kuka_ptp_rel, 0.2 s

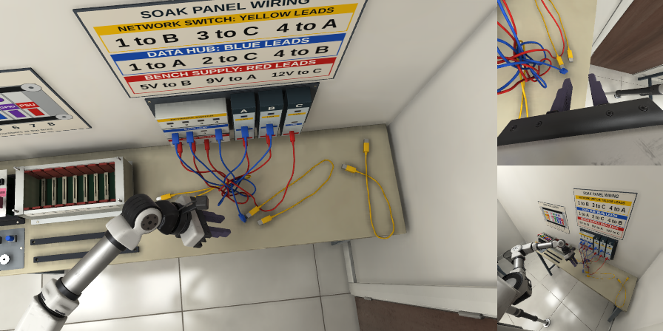R joints -60 92 87 118 53 65 22, 627 -135 127, -19 -65 -73, -91 -16 38, 31. Torso joints 603. Base. Camera 491 -165 1189, 24 -6 -97, -25 -97 0

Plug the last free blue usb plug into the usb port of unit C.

PTP_REL {A1 -4.83, A2 -3.76, A3 6.85, A4 4.96, A5 7.55, A6 -14.57, A7 -7.83}
